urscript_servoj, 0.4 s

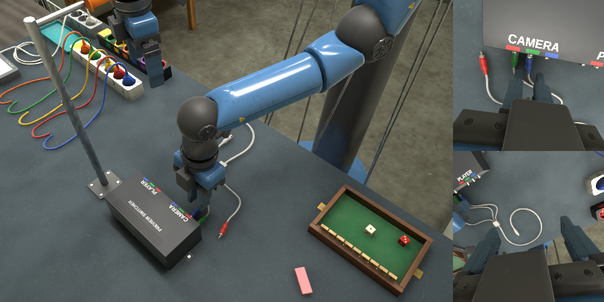R joints -22 22 93 0 -115 22, 522 -37 239, 0 0 -100, 0 -100 0, 94. L joints -6 13 70 -2 -78 23, 529 177 40, 9 3 -100, 29 -96 0, 19. Torso joints 818. Camera 685 557 693, -32 -55 -77, -86 51 0
servoj([-0.3846, 0.3893, 1.6243, 0.0001, -2.0105, 0.3847]) # right
rq_move(0) # right
servoj([-0.1064, 0.2314, 1.2208, -0.0390, -1.3624, 0.4035]) # left
rq_move(202) # left
set_torso([0.818])

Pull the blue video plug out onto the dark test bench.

servoj([-0.3848, 0.3906, 1.6213, -0.0001, -2.0090, 0.3848]) # right
servoj([-0.1180, 0.0793, 1.5923, -0.0821, -1.4830, 0.4074]) # left
rq_move(94) # left
